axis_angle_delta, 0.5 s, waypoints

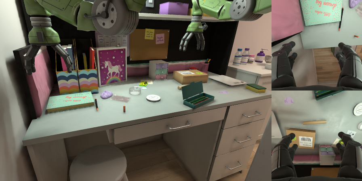R 596 -214 1004, 2 0 -100, -3 100 0, 120, tips 18 -68 147, 18 68 147, -18 68 147, -18 -68 147. L 439 559 961, 0 -1 -100, -11 -99 1, 120, tips 18 68 147, 18 -68 147, -18 -68 147, -18 68 147. Camera -202 450 1108, 87 -32 -37, -34 -94 2

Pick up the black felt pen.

right position: -6.2 2.3 -10.5; rotation: 0.11 -0.55 0.83 13.5; gripper: 8.6; thumb: 0.0 1.5 0.0; index: 0.0 -2.2 -0.1; middle: 0.0 -2.2 -0.1; ring: 0.0 2.2 -0.1
left position: 0.9 -4.0 -3.2; rotation: -0.04 -0.02 -1.00 38.0; gripper: 8.7; thumb: 0.0 -1.4 0.0; index: 0.0 2.1 0.0; middle: 0.0 2.1 0.0; ring: 0.0 -2.1 0.0
